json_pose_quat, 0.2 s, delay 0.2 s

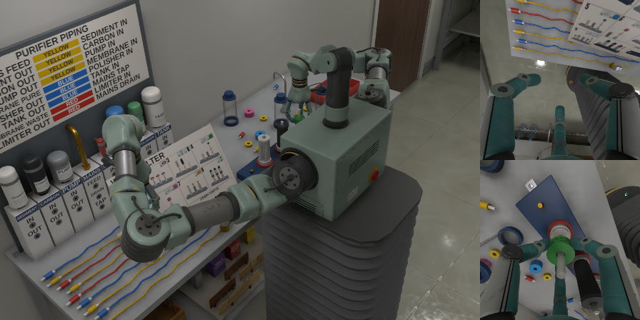R 446 -414 920, 0 1 -100, -46 89 1, 37, tips 0 -26 147, 24 13 146, -23 14 147. L 345 433 1122, 1 0 -100, 64 -77 1, 69, tips 0 43 147, 37 -21 147, -37 -21 147. Base. Camera -566 963 2017, 56 -57 -60, -74 -67 -6
{"right": {"position": [0.446, -0.414, 0.920], "rotation": [0.001, 0.237, -0.972, -0.003], "gripper": 0.037, "thumb": [0.000, -0.026, 0.147], "index": [0.024, 0.013, 0.146], "middle": [-0.023, 0.014, 0.147]}, "left": {"position": [0.345, 0.433, 1.122], "rotation": [0.002, 0.940, 0.342, 0.003], "gripper": 0.069, "thumb": [0.000, 0.043, 0.147], "index": [0.037, -0.021, 0.147], "middle": [-0.037, -0.021, 0.147]}, "base": [0.000, 0.000, 0.000]}

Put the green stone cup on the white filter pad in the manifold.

{"right": {"position": [0.446, -0.413, 0.878], "rotation": [-0.001, 0.237, -0.972, -0.003], "gripper": 0.022, "thumb": [0.000, -0.017, 0.144], "index": [0.013, 0.007, 0.142], "middle": [-0.012, 0.007, 0.142]}, "left": {"gripper": 0.070, "index": [0.037, -0.022, 0.147], "middle": [-0.037, -0.022, 0.147]}}
